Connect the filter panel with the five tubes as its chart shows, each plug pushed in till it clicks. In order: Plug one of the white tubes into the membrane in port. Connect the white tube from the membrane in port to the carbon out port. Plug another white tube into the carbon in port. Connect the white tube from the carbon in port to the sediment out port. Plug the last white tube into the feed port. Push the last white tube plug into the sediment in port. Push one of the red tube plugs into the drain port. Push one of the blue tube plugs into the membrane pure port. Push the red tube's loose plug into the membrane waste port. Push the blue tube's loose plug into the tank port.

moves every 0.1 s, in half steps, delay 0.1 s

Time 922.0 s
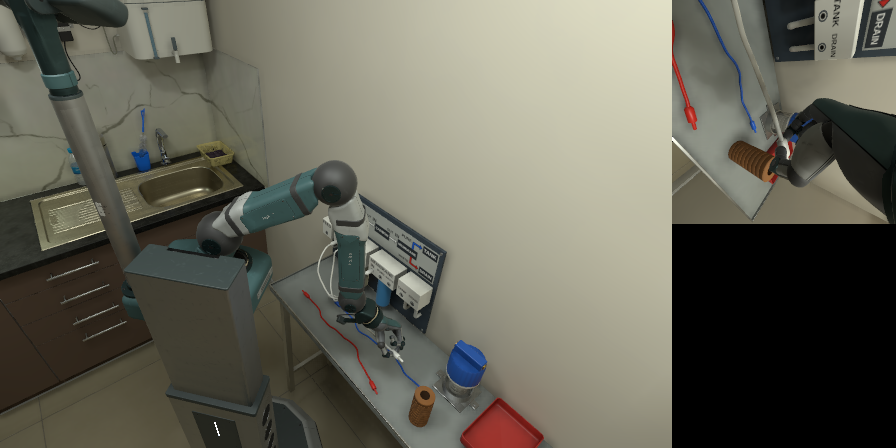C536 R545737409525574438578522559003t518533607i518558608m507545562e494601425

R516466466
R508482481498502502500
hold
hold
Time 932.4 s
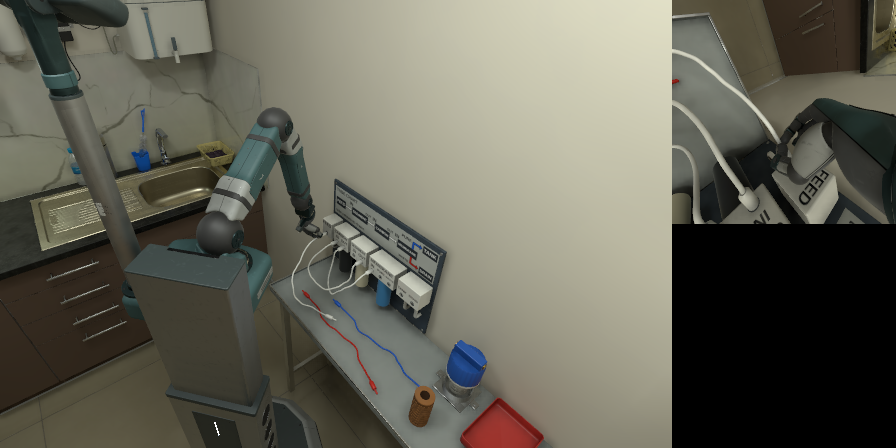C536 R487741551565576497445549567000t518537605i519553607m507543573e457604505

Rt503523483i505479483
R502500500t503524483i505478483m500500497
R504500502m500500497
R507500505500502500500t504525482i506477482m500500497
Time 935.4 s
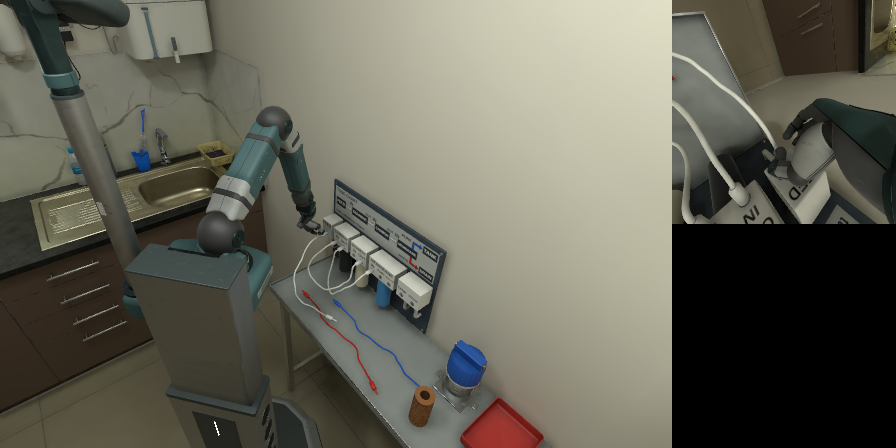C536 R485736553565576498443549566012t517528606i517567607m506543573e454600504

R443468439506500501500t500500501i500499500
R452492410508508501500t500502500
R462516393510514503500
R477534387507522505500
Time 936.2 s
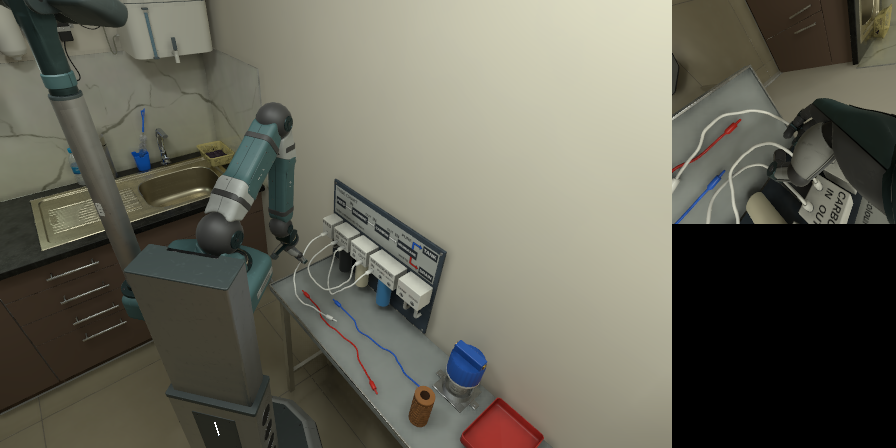C536 R473746511557581487464538585012t517528607i517566608m506543574e461602502

R521572404501548512500
R529576409505552511500
R534576413511556505500
R539572422521552494500
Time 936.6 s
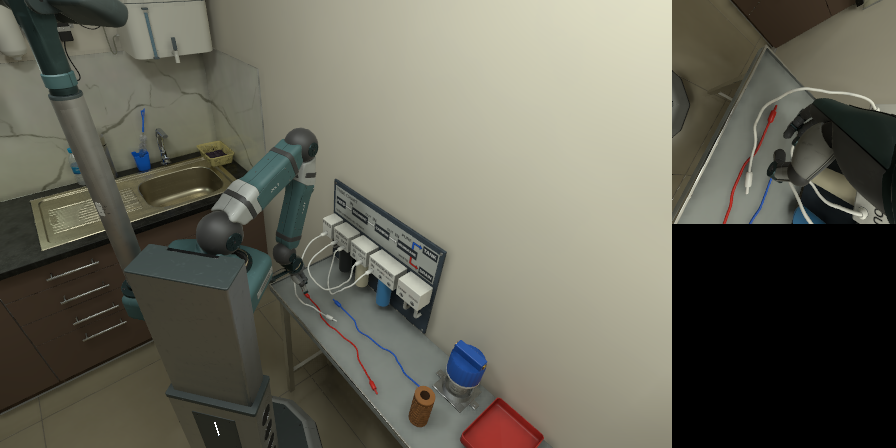C536 R478763490541586472497532595012t517528607i517566608m506543574e480623500

R546568435528548483500
R559560459529540475500
R572550484527530475500
R566534508516516482500
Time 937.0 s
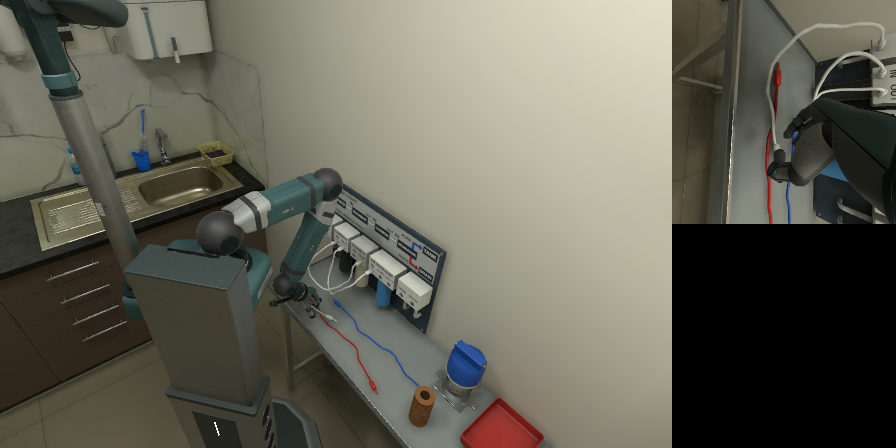C536 R490776481546586477530510595011t517528607i517566608m506543574e495648490

R550518520507506491500
R528506515
R509500505500500498500
hold
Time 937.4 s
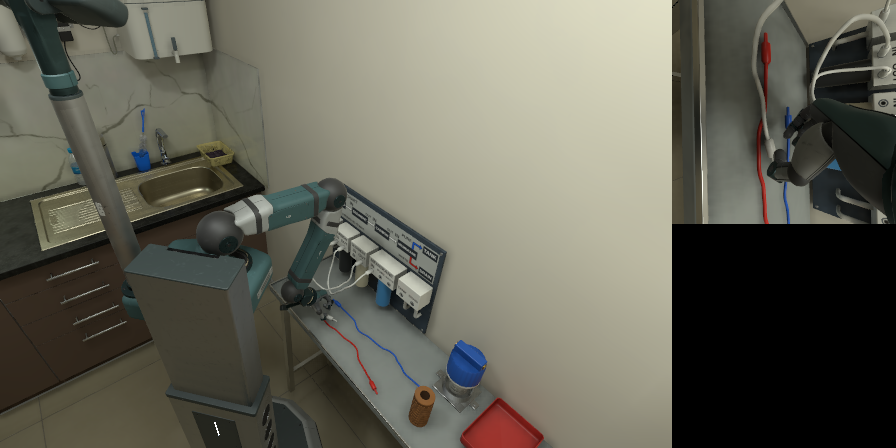C536 R497778484548585478533505594011t517528607i517566608m506543574e496650488

hold
R502512498498498496500
R504524496499496494500
R504528498498496496500
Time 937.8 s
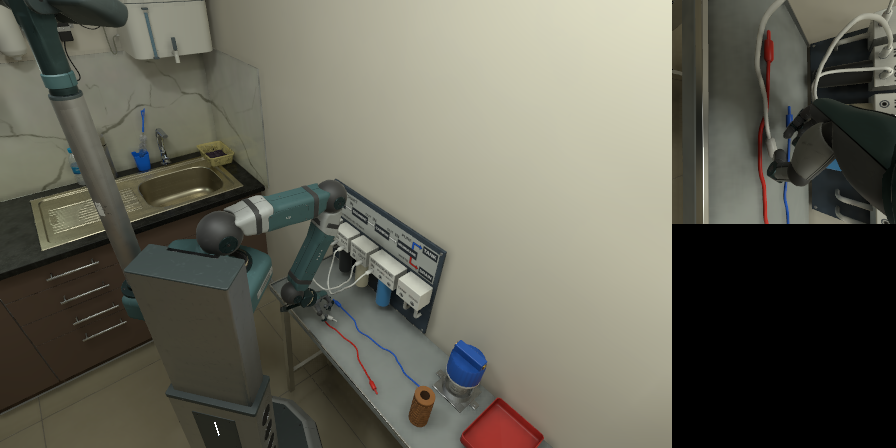C536 R498781484551583478532505595011t517528607i517566608m506543574e496653488

R505526505t500504500i500495500
R509520511
R508514515500498500500
R507506511t500502500i500495500
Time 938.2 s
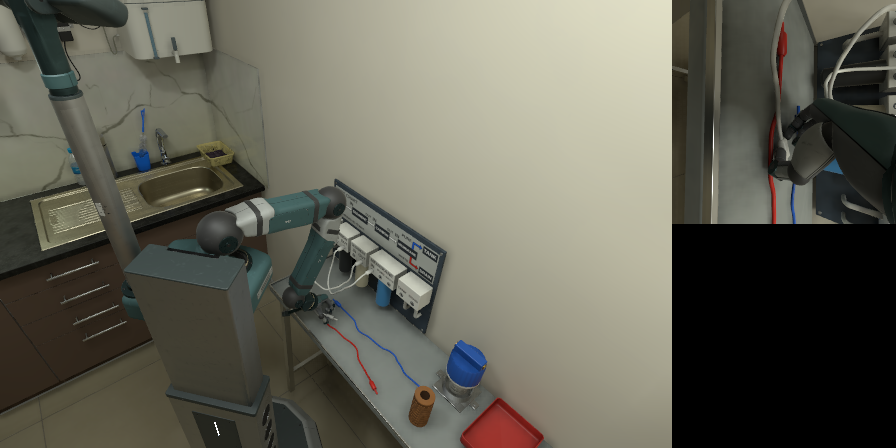C536 R499785486552583479530505595005t517531607i518560607m506543574e496657488

R502504504t500497500i500497502
Rt501501498i500499500m500500499
Rt501506496i501496498m500500497
Rt501511495i501494496
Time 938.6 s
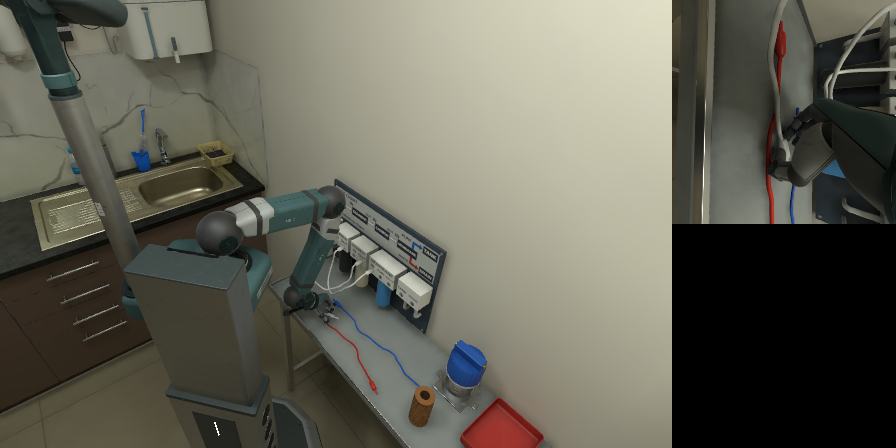C536 R500785486552583479530505595004t518531606i519558606m506543573e496657489

Rt501509496m500500497
Rt501510496i502492497m500500497
Rm500500497
Rm500500497
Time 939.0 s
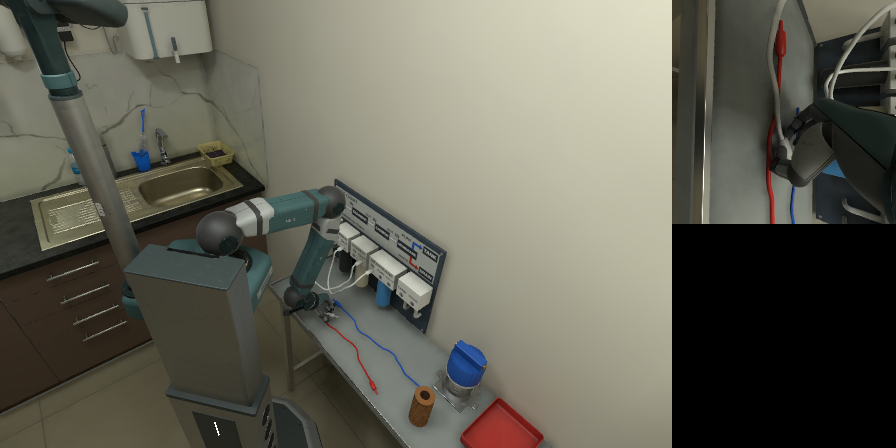C536 R500785487552583480530505595002t518533606i520558606m506543569e496656489

Ri501491497m500500497
hold
Rm500500497
hold
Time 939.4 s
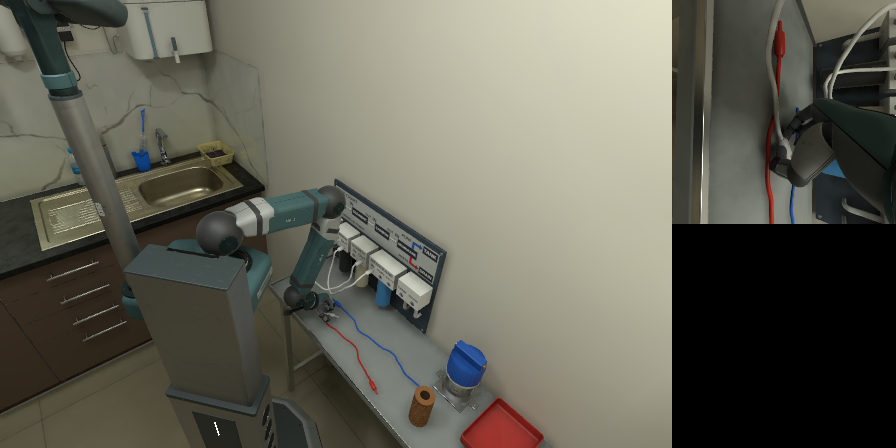C536 R500785487552583480530505595002t518533606i519557606m506544566e496656489

Rm500500497
hold
R495494493
R487478488m500501499
R472464479496498502500t500507496i500493497
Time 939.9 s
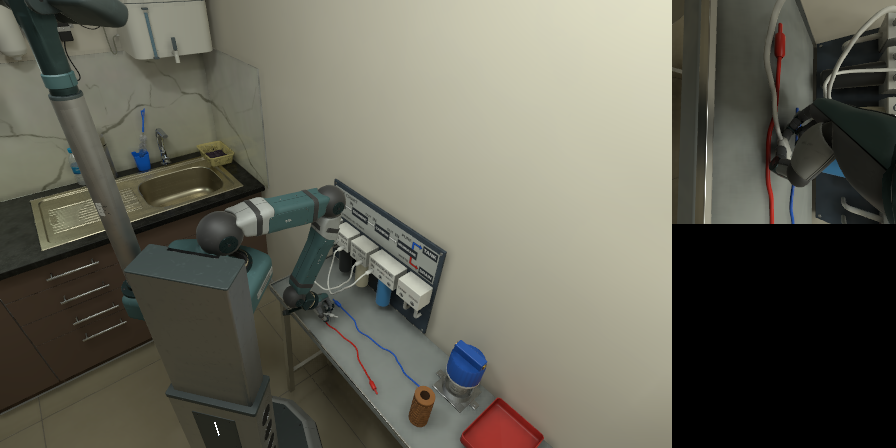C536 R498783486552583479530505595002t518533606i520557607m506544563e496655489

R454456464489494505500t500504497i499496498m500502499
R457450469479486510500t500503498
R474446481468478516500t500504497
R491438493463472520500t500505497i501494497
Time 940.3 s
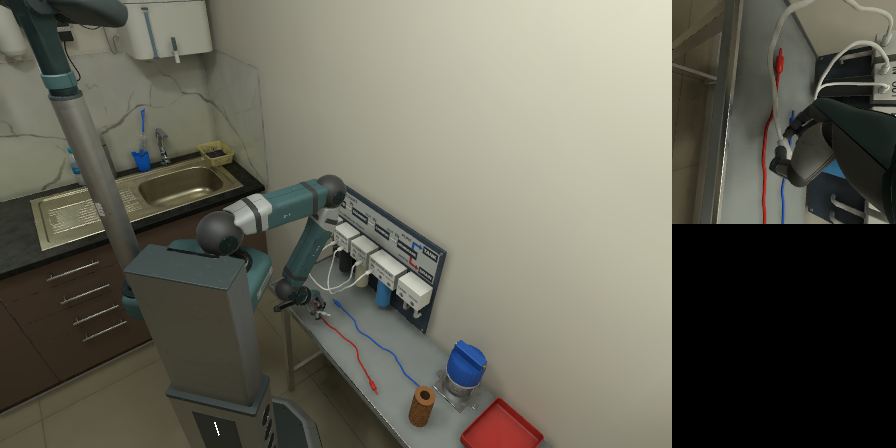C536 R490772479548583472519522596003t518533606i518558607m506546562e495641489

R500432504464466518500t500507496i501493496
R506424515469460510500t501508496i502492496
R515416528473456505500t501509495i502491495
R521416541478454499500
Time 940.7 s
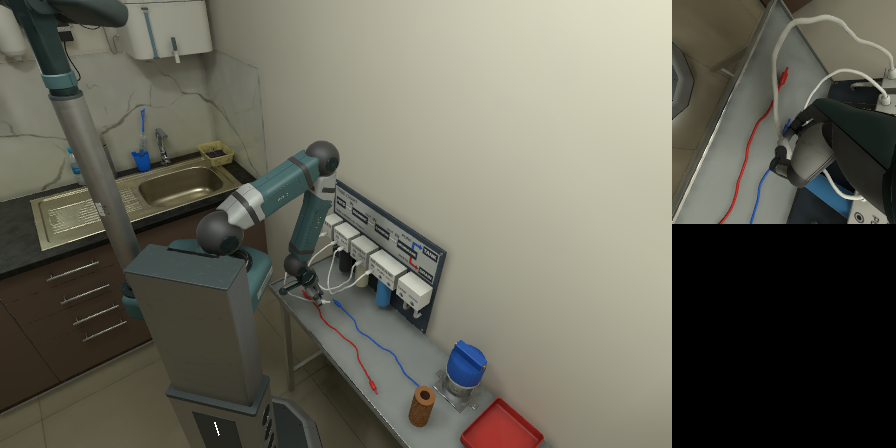C536 R491756482551579467489545589003t518533606i519558607m506546562e487614488

R524422551482452496500t501511495i502490495
R527430564485450492500t500510495i501490495
R527440576487450492500
R530452584487452492500i500490495
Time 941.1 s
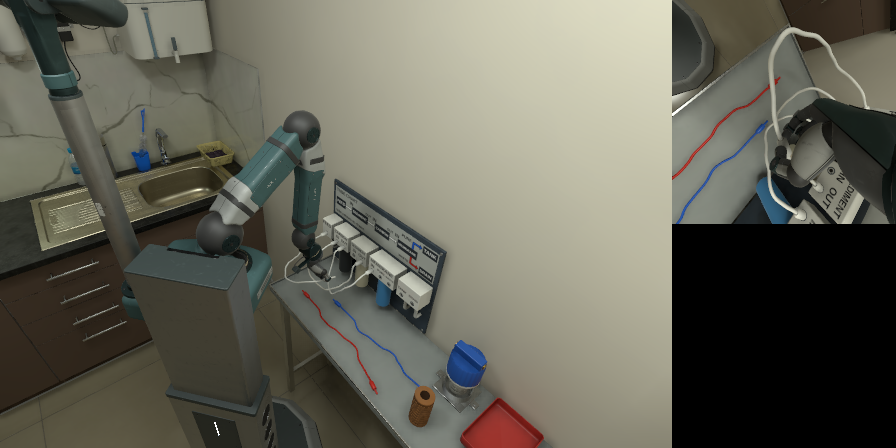C536 R497740496566572479461556573003t518534607i518557607m506546562e474596486

R536464589489454491500
R544490574493468493500
R552522551496486498500
R551532530498498498500
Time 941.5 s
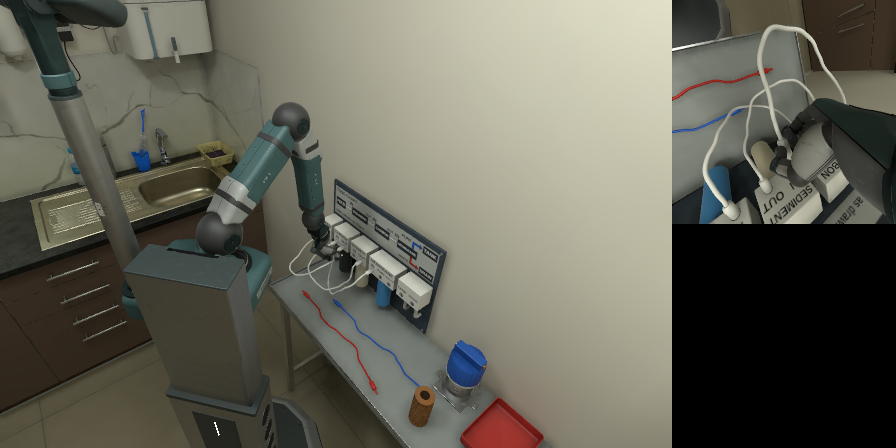C536 R507737512573568491448563558003t518534607i518557607m506546562e472596488

R540524519500502500500
R523512509t501510495
Rt501507497i501493497
R500500500t501504498i501495498
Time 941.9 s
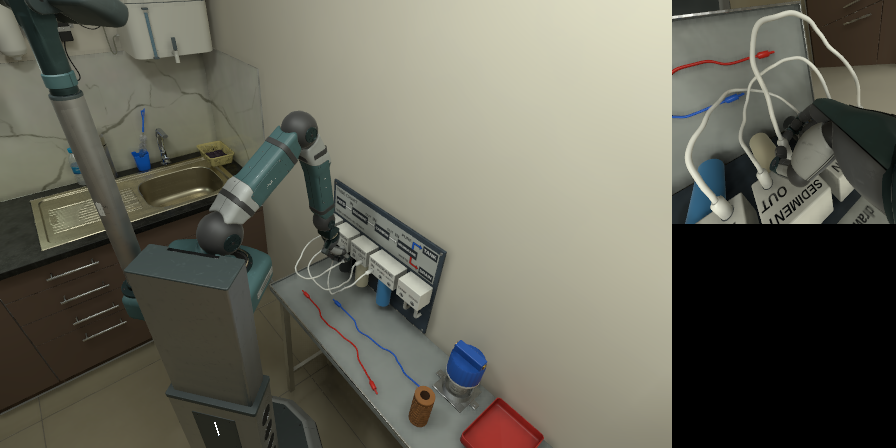C536 R513741515573568490449563558003t518533607i518557607m506546562e475600490

hold
hold
R504500502
R509502507500502500500
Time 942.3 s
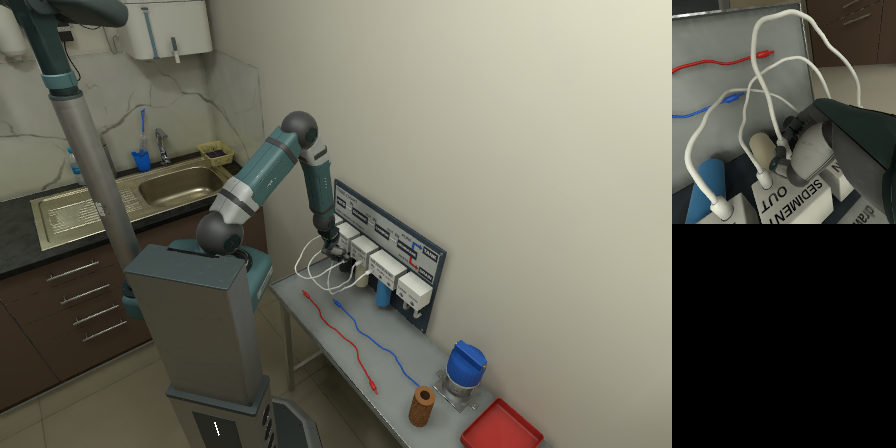C536 R513741515573568490449563558003t518533607i519557607m506546562e475600490

R513502510
R513500510
R513498512
R511498511
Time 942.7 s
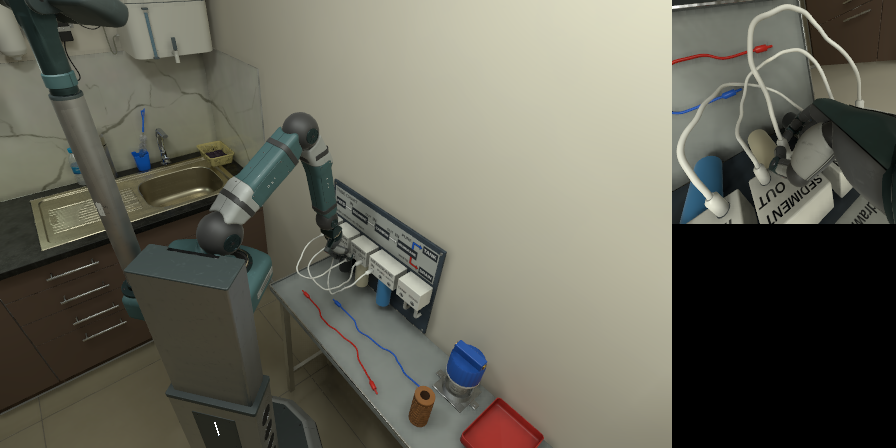C536 R516741517573568490449563559003t518533607i519557607m506546562e476601490

R507498507t500505498i501494497
R505498505t499506497i501493496
Rt499507497i501492496
Rt500508496i502491495
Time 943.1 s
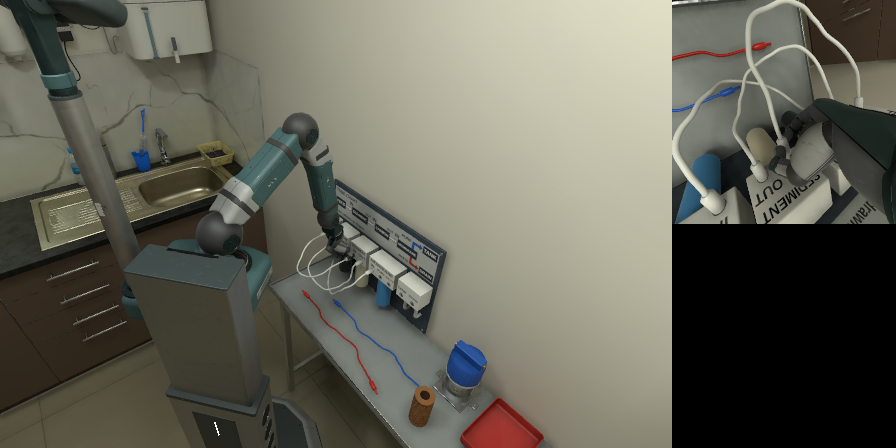C536 R516741518573568490449563558003t519533606i518557607m506546562e476602490

Rt500510495i502490494
Rt500512494i503488493m500499501
R507500505t501519490i504482488
R509500507t501522487i505479485
R511498507t501523486
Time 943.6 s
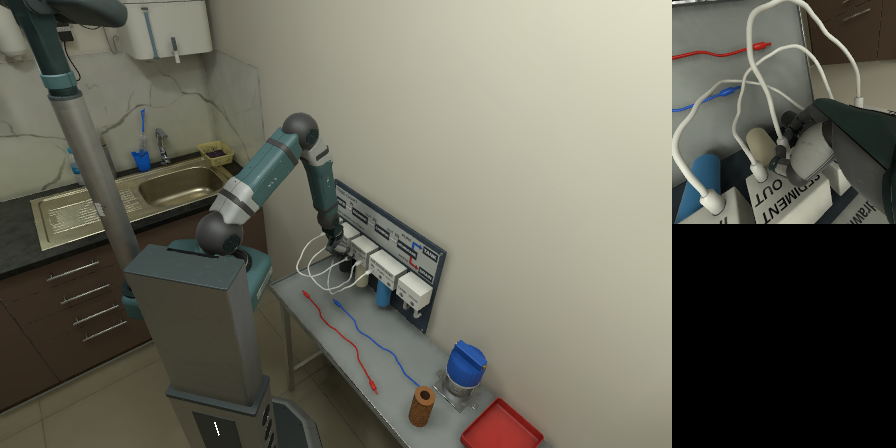C536 R517741518572568490449563558002t519534606i519557607m506545563e476602490

R515496508
R515496510i505478484
R511498507
R513496508502502498500
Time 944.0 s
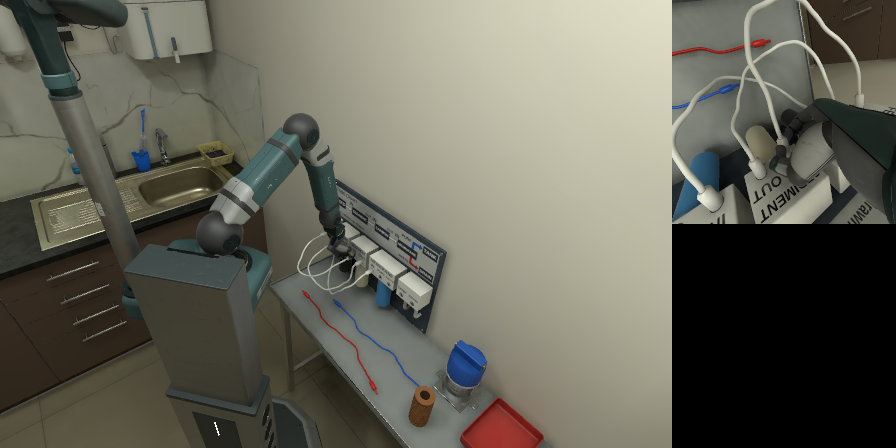C536 R518741519572568490449563558002t519534606i519558607m506545563e476602490

R515496508
R515496508
hold
Rt501521488
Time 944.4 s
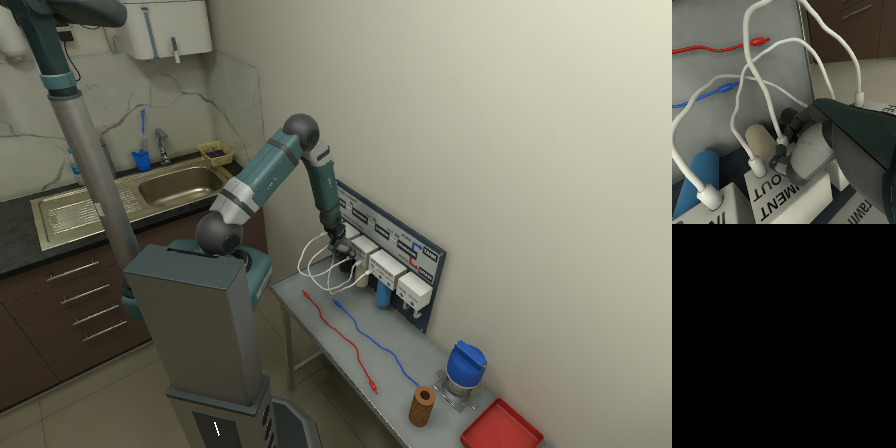C536 R519741519573568489449563559001t519535606i519558608m506545563e476602490

hold
hold
hold
hold
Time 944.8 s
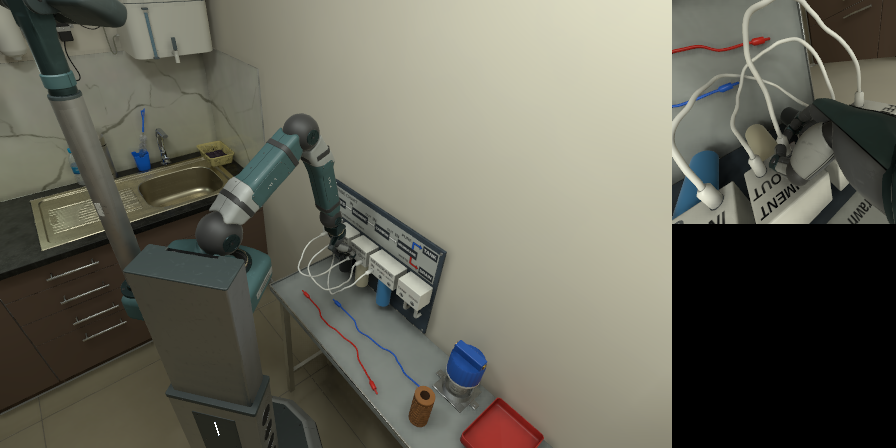C536 R519741519573568489449563559001t519535606i519558608m506545563e476602490

R507498505t500512494i503486491
R502498502t500501499i500498499
R498498498t500498500i500502500
R491498495500500500500t500495502i500504500
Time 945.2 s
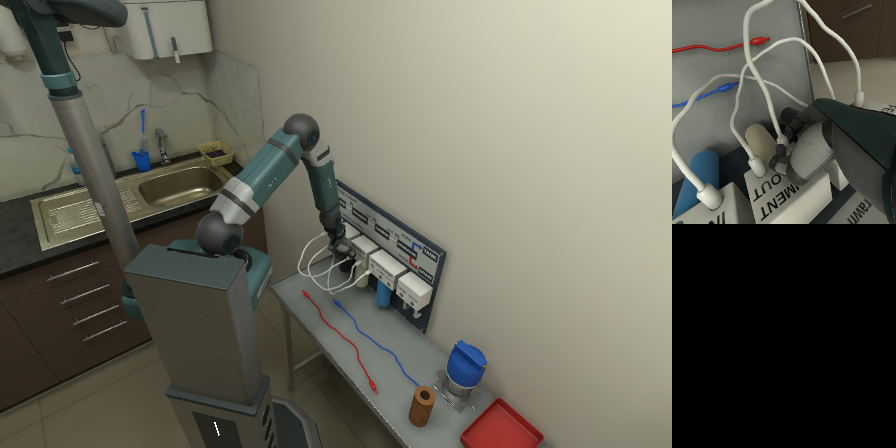C536 R519740519573568490450563559003t519534606i518559608m506545563e476602490

R479502487t500496501i500504500
R470502484500498500500t499504498i501495498m500499511
R475502487t500514493i502487494m500499508
R487502492t501521489i504481489m500500504
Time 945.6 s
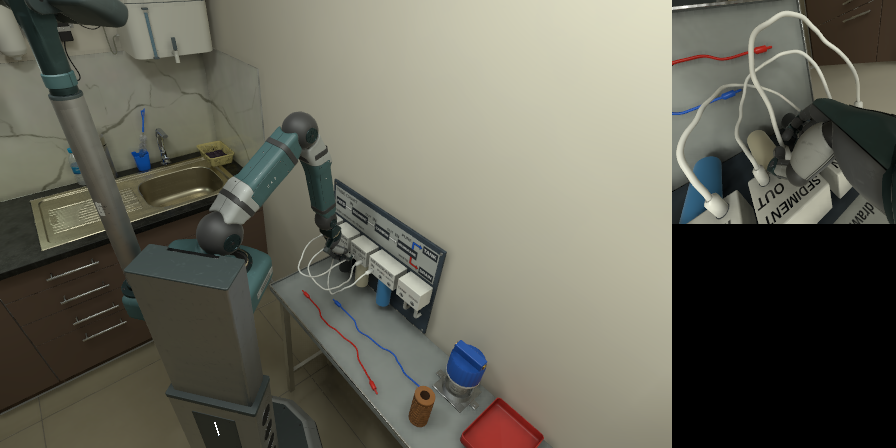C536 R514741516573568491449563559000t519536605i519557606m506543570e475601490

Rt499501501i500497501m500500504
Rt500501500i500498500m500500503
Rt501510495i502489494m500500501
Rt503521486i505480485m500500497
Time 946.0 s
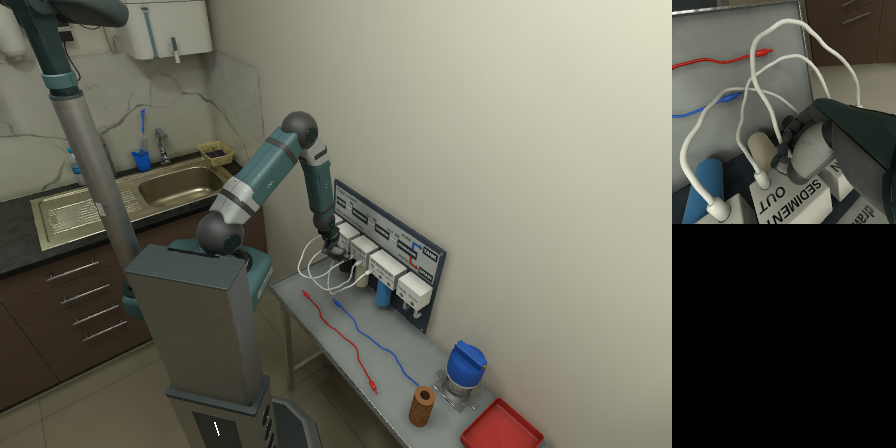C536 R513741516573568491449563559000t518538605i519554607m506543573e475601490

Rt504523484i505479483
R500500500i505478483m500500497
R504500504t504523484m500500497
R507500507t504524483m500500497
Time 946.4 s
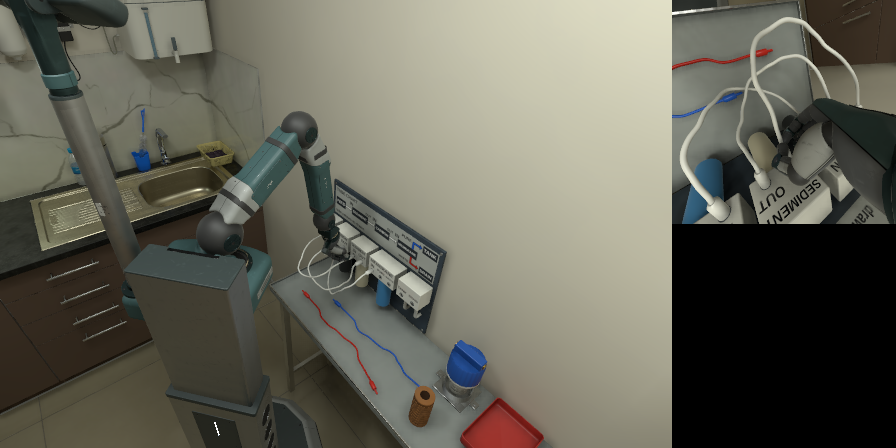C536 R513741516573568491449563559000t518538605i519553608m506543569e475601490

R511500507i506478482m500500497
R515500510m500500497
R517500512m500500497
R520500515
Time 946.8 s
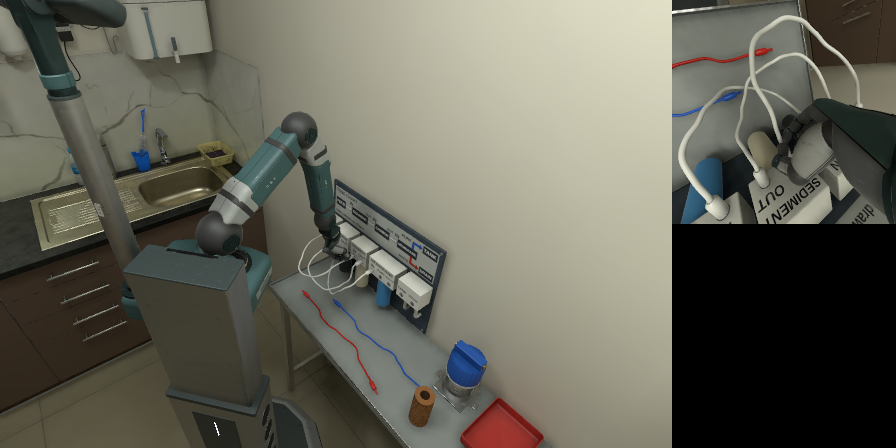C536 R514741516573568490449563558000t518538605i519553607m507543565e475601490

R522498517m500501498
R526498517
R530498522
R529498524m500501499
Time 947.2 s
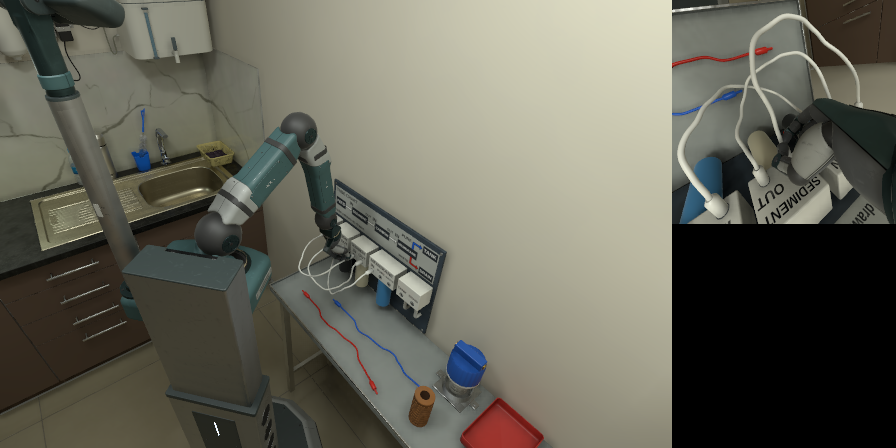C536 R515740517573568490449563558000t518538605i519553607m507544563e475601490

R526500519
Rt504524484
hold
hold
R518502514t504522486i505480485m500500501
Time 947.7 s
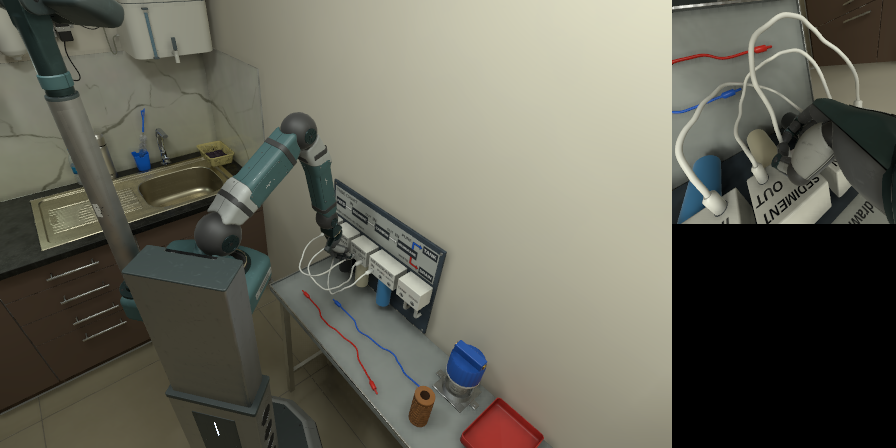C536 R515740517573568490449563558000t518538605i519553607m507545563e475601490

R513502510t502510496i502492494m500498503
R507502507t500496502i499507500m500498509
R500498504t500490502i499513501m500499506
R483484504500498500500t499488502i498514501m500500504
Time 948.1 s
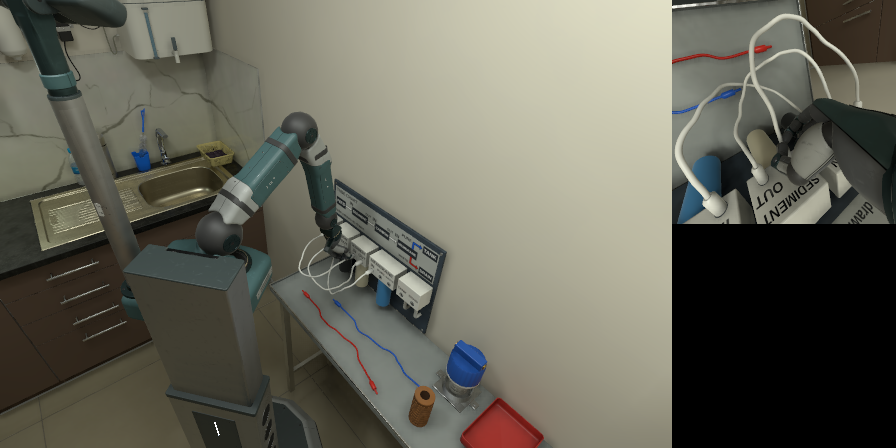C536 R515740517573568491449563559000t519535605i519558607m507543569e475601490

R466468500500496502500t499489502i499509501m500500502
R456456479502502500500t499497500i499502500m500500505
R459454451508514501500
R483474419512532499500t500502499i500499500
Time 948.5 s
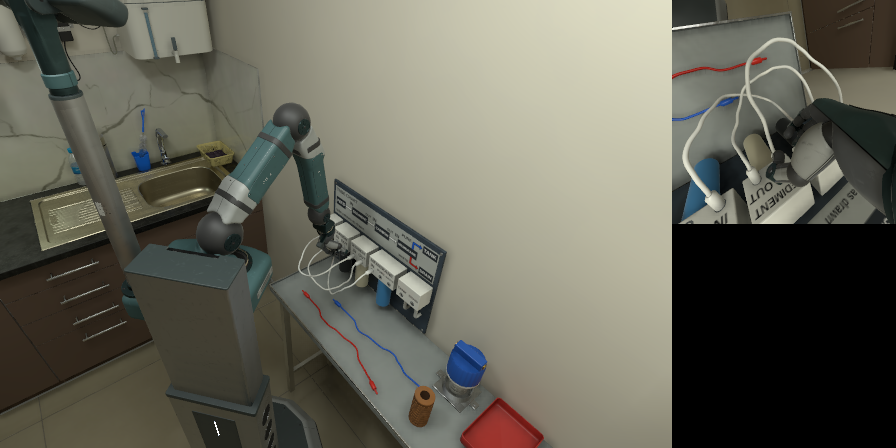C536 R506732513573568490451561562013t517527607i517566608m507543574e469592486

R508498394518546498500
R522518384521552492500t500501500
R526528384522550488500
R528534384522550484500
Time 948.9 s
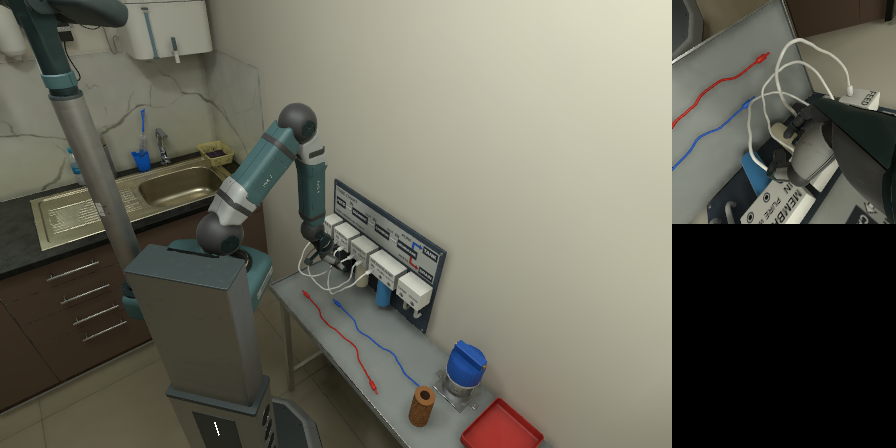C536 R509734489569568475480551583012t517528606i517566608m507543575e478594477

R528540384522552484500
R531546387522552486500
R533550389520554486500
R535552389522556488500
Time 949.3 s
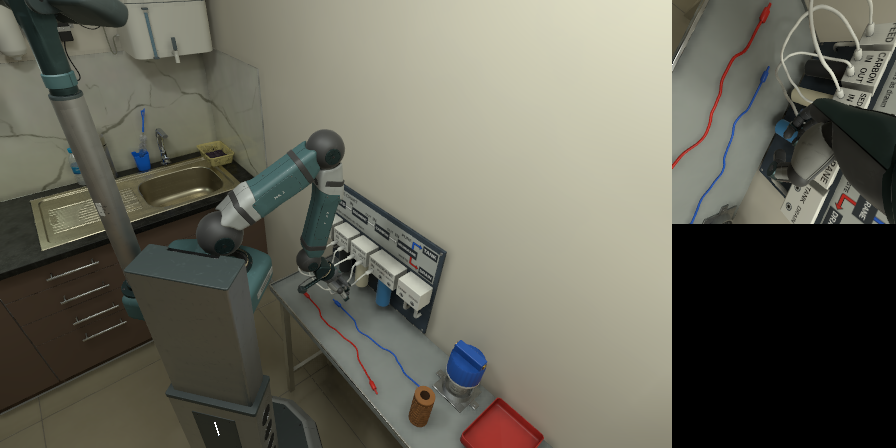C536 R515744464563566459520536591011t517528606i517566608m507543575e496609466

R537554392521556490500
R537556392521556492500
R537558394521556492500
R537560396521554492500
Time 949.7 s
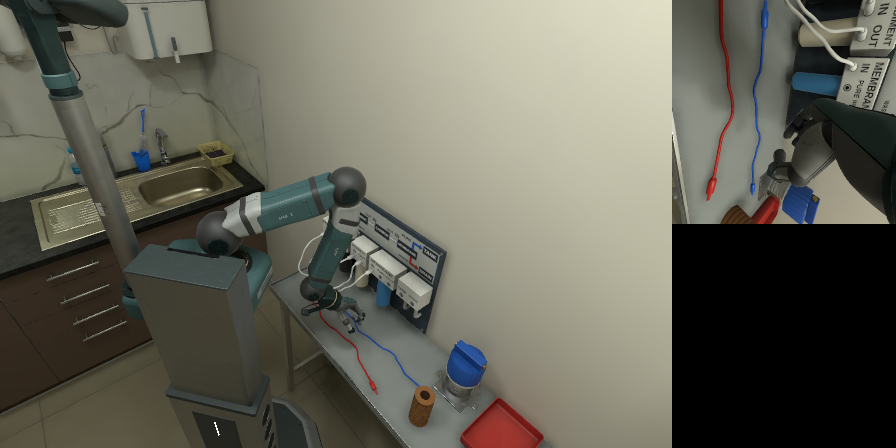C536 R523756441547571448559519578011t517528606i517566608m507543575e507625446

R537562396521552490500
R534564401521548490500
R530564413519542490500
R521556438513528493500
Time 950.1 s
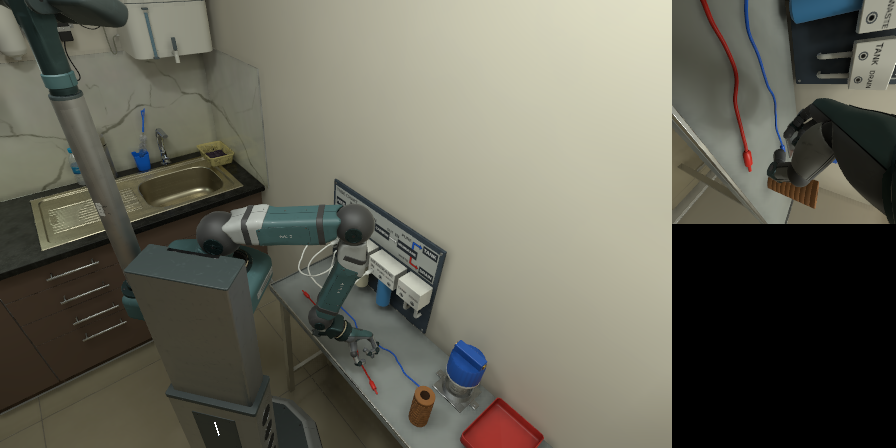C536 R529770420532578445584503554011t517528606i517566608m507543575e509639428

R513544461506516497500
R506526481502508498500
hold
hold
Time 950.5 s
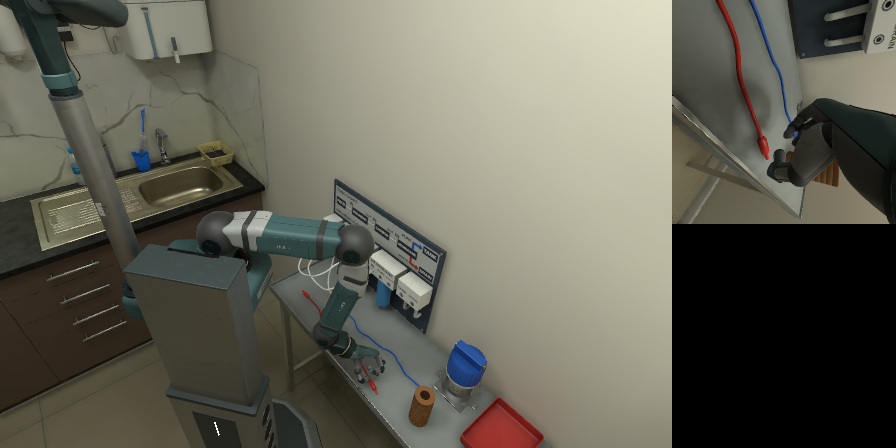C536 R531776415529579446588500547011t517528606i517566608m507543575e509645424

hold
R500512496
R503526494500502500500
R503534494
R502534498t500504500i500495500
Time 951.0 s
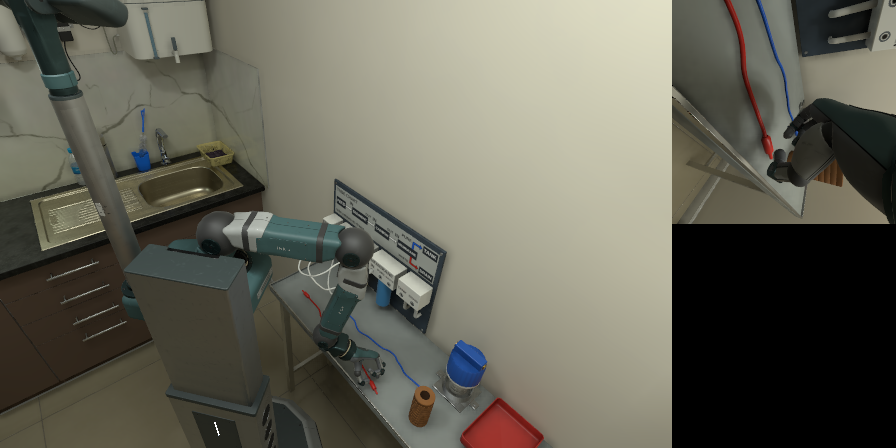C536 R531780414529579445588500547011t517528606i517566608m507543575e509650423

R508528503
R511522505t500504500
R507512505i500495500
R504504502500500500500t501502500i501495500
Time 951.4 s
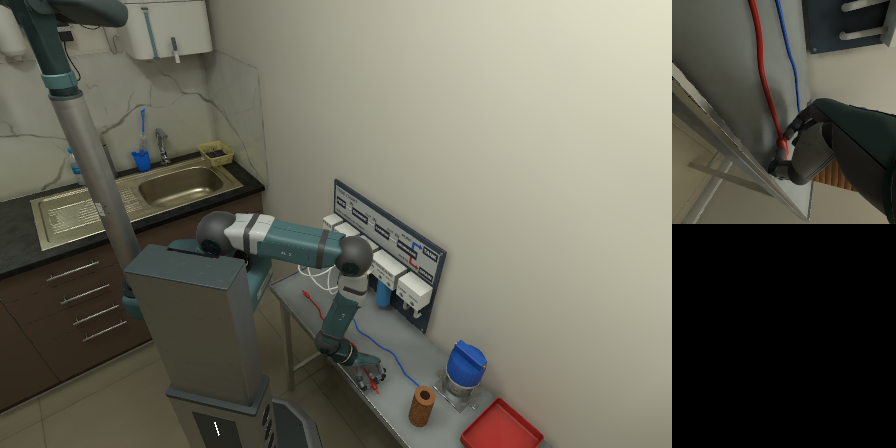C536 R533785415529579446588500547005t517532606i518561607m507543575e509654424

Rt501497500i500500501
Rt501502498i500498499m500500499
Rt501506497i501495497m500500497
Rt502510496i502492496
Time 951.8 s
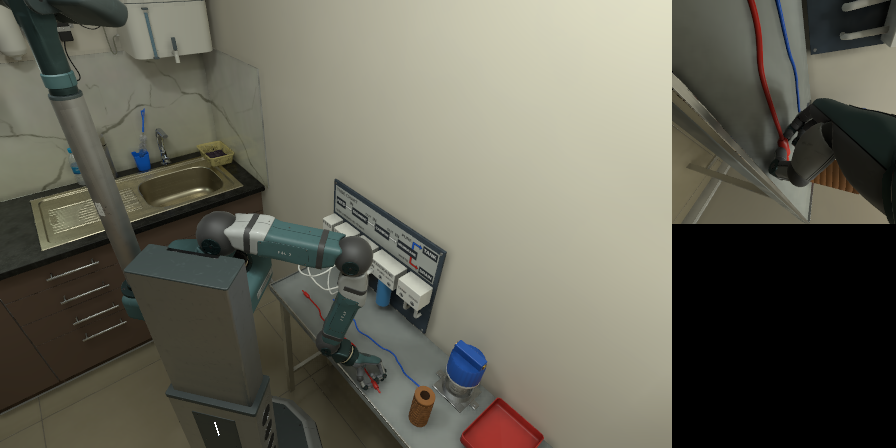C536 R534785415529579446588500547004t517532606i518559607m507543574e509654424

Rm500500497
Rt501509496i501491496m500500497
R498500500i501491496m500500497
R498484500t501509496i501490496m500500497
